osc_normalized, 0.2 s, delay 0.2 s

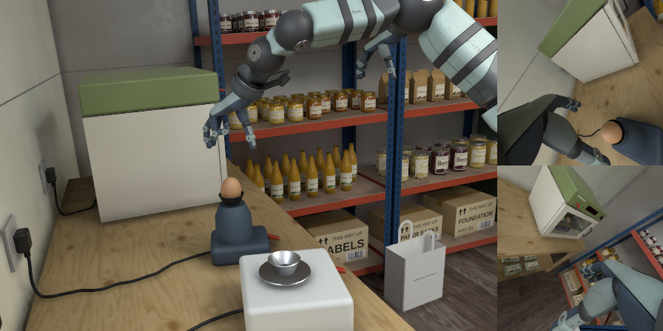R 489 28 1236, 0 0 -100, 100 0 0, 81, tips 13 -10 103, 18 89 104, 3 90 105, -11 90 102. L 557 471 1141, 0 0 -100, -94 -33 0, 81, tips 13 11 103, 20 -89 104, 6 -89 106, -8 -34 55. Camera -106 1023 1349, 71 -64 -29, -68 -73 -6

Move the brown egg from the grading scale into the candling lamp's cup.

done
